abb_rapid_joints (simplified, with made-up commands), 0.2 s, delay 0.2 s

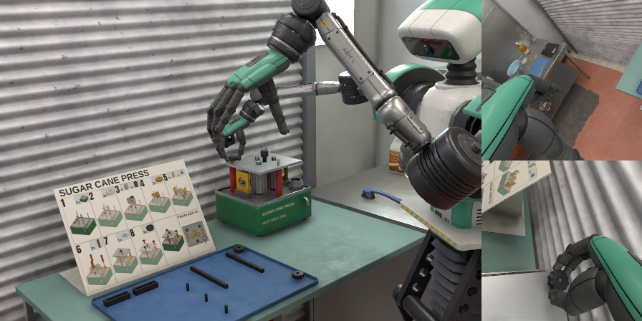R joints 30 92 -42 56 121 -51 -41, 387 -721 232, 0 0 -100, 100 -8 0, 24, tips 15 27 124, 24 66 125, 6 66 125, -10 42 56, -22 42 51. L joints 89 41 -44 95 62 -109 38, 505 207 526, 0 0 -100, -100 0 0, 96, tips 15 12 123, 21 -106 124, 4 -106 125, -13 -107 122, -28 -104 102. Torso joints 447. Base. Camera 688 1153 739, -17 -95 -26, -98 18 -4
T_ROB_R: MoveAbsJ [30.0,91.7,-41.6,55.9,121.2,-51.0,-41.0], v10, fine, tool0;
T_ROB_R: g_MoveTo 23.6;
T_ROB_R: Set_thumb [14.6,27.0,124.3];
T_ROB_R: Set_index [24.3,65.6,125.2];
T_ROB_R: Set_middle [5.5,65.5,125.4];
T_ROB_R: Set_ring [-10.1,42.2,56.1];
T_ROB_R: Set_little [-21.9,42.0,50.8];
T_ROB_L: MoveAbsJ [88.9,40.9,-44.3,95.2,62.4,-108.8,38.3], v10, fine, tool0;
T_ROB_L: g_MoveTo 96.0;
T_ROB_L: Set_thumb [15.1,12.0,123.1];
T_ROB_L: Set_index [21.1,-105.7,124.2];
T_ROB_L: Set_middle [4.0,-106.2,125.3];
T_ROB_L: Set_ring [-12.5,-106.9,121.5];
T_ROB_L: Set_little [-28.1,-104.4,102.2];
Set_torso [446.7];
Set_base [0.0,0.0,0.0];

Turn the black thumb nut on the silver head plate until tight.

T_ROB_R: MoveAbsJ [22.5,100.4,-43.0,73.8,91.4,-38.8,22.8], v400, fine, tool0;
T_ROB_R: g_MoveTo 8.8;
T_ROB_R: Set_thumb [17.6,43.9,119.3];
T_ROB_R: Set_index [22.4,56.7,122.6];
T_ROB_R: Set_middle [5.4,55.8,121.7];
T_ROB_R: Set_ring [-10.6,41.7,56.7];
T_ROB_R: Set_little [-21.5,42.0,50.7];
T_ROB_L: MoveAbsJ [88.9,40.9,-44.3,95.2,62.4,-108.9,38.3], v10, fine, tool0;
Set_base [0.0,0.1,0.0];
